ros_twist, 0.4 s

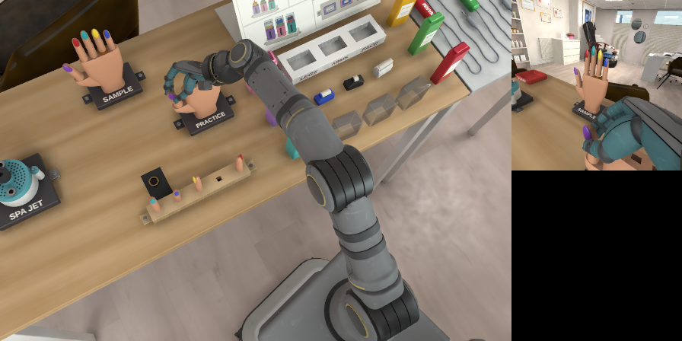R 661 -17 142, 3 61 -79, 100 -8 -2, 11, tips 12 29 104, 17 53 105, 4 53 105. Base. Camera 177 239 1061, 24 -27 -93, -69 -73 3

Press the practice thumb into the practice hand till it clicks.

twist: {linear: {x: -0.004, y: -0.004, z: -0.019}, angular: {x: 0.00, y: 0.00, z: 0.00}}
gripper: {position: 0.000}
thumb: {thumb_x: 0.000, thumb_y: 0.000, thumb_z: 0.000}
index: {index_x: 0.000, index_y: 0.000, index_z: 0.000}
middle: {middle_x: 0.000, middle_y: 0.000, middle_z: 0.000}
cmd_vel: {linear: {x: 0.000, y: 0.000}, angular: {z: 0.000}}
